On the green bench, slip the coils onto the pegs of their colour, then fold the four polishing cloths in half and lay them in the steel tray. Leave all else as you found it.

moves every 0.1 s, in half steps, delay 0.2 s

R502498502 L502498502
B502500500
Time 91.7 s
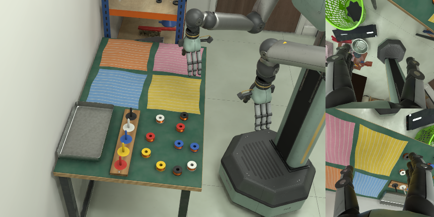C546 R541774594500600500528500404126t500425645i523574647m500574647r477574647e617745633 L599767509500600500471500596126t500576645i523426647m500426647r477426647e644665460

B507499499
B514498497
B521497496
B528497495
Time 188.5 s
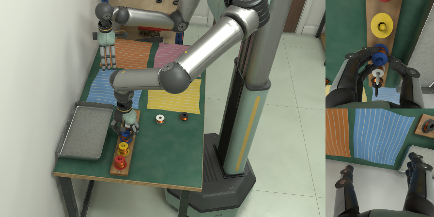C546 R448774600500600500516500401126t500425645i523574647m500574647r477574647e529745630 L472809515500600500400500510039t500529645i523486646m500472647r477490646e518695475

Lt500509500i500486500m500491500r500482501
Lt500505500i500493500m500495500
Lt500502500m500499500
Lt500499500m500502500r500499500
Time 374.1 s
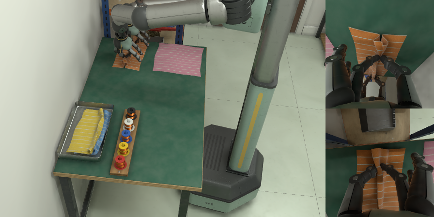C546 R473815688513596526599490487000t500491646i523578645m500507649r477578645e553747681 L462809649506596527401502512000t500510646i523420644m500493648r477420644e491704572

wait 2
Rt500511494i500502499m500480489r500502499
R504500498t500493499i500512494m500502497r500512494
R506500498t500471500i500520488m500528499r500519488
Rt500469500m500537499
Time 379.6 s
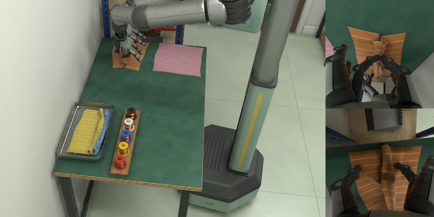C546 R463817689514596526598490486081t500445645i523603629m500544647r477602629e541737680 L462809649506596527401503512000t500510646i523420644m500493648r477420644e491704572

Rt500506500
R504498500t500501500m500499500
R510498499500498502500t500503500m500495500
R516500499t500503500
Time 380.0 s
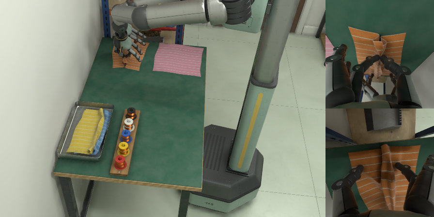C546 R463816688514595526598490486074t500453645i523603629m500544647r477602629e541737680 L462809649506596527401502512000t500510646i523420644m500493648r477420644e491704572

R518500499500500502500t500504500m500495500
R518500499500500504500t500504500m500495500
R518502499500498504500t500505500m500495500
R516500501t500505500m500495500
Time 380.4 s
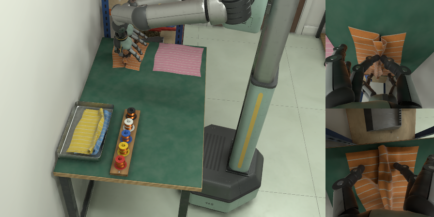C546 R465817688512596527599491487066t500455645i523603629m500539647r477602629e546741681 L462809649506596527401502512000t500510646i523420644m500493648r477420644e491704572

R514500501500500502500t500505500m500495500
R512500499t500505500m500495500
Rt500505500m500494500
Rt500505500m500494500
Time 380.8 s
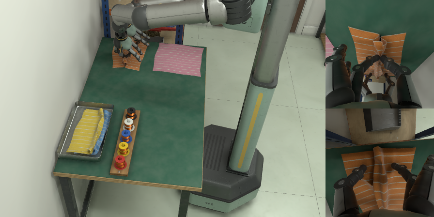C546 R468817689510596527599493487056t500460645i523603629m500533647r477602629e550745682 L462809649506596527401502512000t500510646i523420644m500493648r477420644e491704572

Rt500505500m500494500
Rt500505500m500494500
Rt500505500m500494500
Rt500505500m500494500
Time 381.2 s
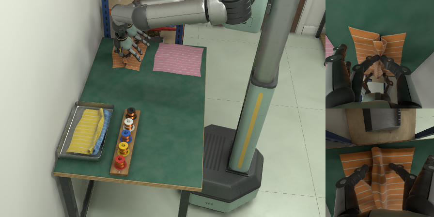C546 R469817689510596527599493487045t500465645i523603629m500528647r477602629e550745682 L462809649506596527401503512000t500510646i523420644m500493648r477420644e491704572

Rt500505500m500494500
Rt500505500m500494500
Rt500505500m500494500
Rt500505500m500494500
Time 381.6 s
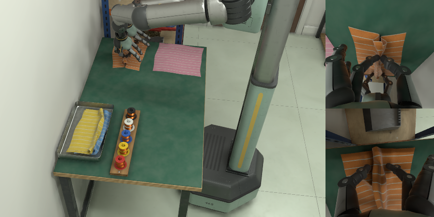C546 R469817689510596527599493487032t500471645i523603629m500520647r477602629e550745682 L462809649506596527401502512000t500510646i523420644m500493648r477420644e491704572

Rt500505500m500494500
Rt500505500m500494500
Rt500505500m500494500
Rt500505500m500494499
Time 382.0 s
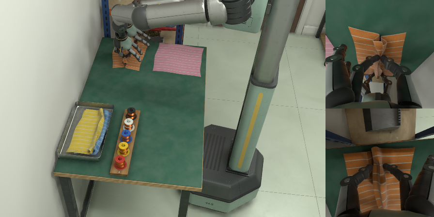C546 R469817689510596527599493487019t500476645i523603629m500513647r477602629e550745682 L462809649506596527401502512000t500510646i523420644m500493648r477420644e491704572

Rt500505500m500494499
Rt500505500m500494500
Rt500505500m500495500
Rt500505500m500495500
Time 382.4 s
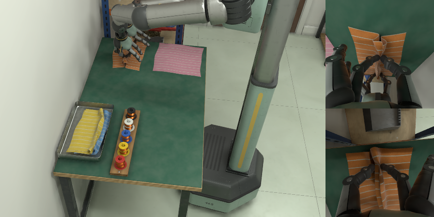C546 R469817689510596527599493487008t500481645i523603629m500506647r477602629e550745682 L462809649506596527401502512000t500510646i523420644m500493648r477420644e491704572

Rt500505500
Rt500506500
Rt500506499m500497499
Rt500507499
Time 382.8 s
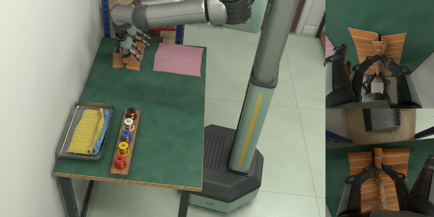C546 R469817689510596527599493487000t500485646i523603629m500503647r477602629e550745682 L462809649506596527401502512000t500510646i523420644m500493648r477420644e491704572

Rt500503499m500495498
Rt500508497i500498501m500488495r500498502
Rt500512494i500495504m500480490r500495504
Rt500515493i500494505m500477487r500494505
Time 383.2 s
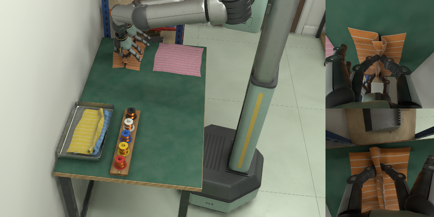C546 R469817689510596527599493487000t500487646i523603629m500504648r477602629e550745682 L462809649506596527401502512000t500510646i523420644m500493648r477420644e491704572

Ri500494505m500477487r500494505
Ri500494505r500494505
Ri500494505r500493505
Ri500493505r500493504
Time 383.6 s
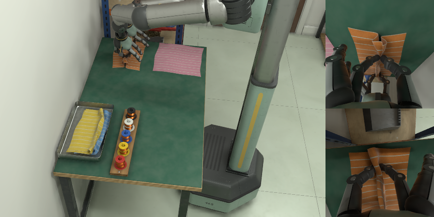C546 R469817689510596527599493487000t500487646i523596635m500504648r477596634e550745682 L462809649506596527401502512000t500510646i523420644m500493648r477420644e491704572

Ri500493504r500493504
Ri500496502r500493504
R502494498500500502500i500496502r500493504 L502494498
R502486498500498504500i500494503r500493504 L504490498
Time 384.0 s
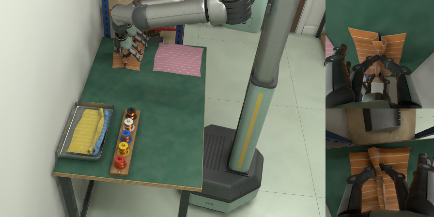C546 R469817689510596527599493487000t500487646i523588640m500504648r477588640e550745682 L462809649506596527401502512000t500510646i523420644m500493648r477420644e491704572

R504480498500498504500i500493504r500493503 L504486496500500502500
R504478498498500504500i500494503 L504484496
R502476498498500504500i500496502 L504482496498498502500
R502476498500498504500r500499501 L504484498498498504500
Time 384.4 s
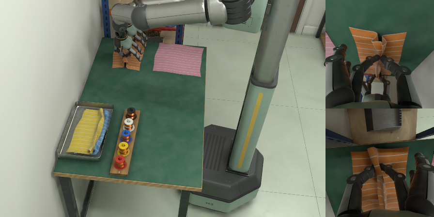C546 R469815688507596527599496488000t500487646i523582644m500504648r477579644e552746682 L463807648505596527401502512000t500510646i523420644m500493648r477420644e491703570

R504478498i500498501 L506484498
R504478500500500504500 L504484496500500502500
R502476498 L504484496500500502500
R502476498500498504500 L506484496498500502500
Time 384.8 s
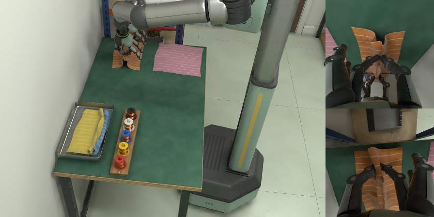C546 R469810688505596526599498489000t500487646i523579645m500504648r477578645e554748682 L463804648503596527401500511000t500510646i523420644m500493648r477420644e490701568

R502478496500498504500 L504484498
R504482498 L504486498500500502500
R502486500498500502500 L504490498
hold
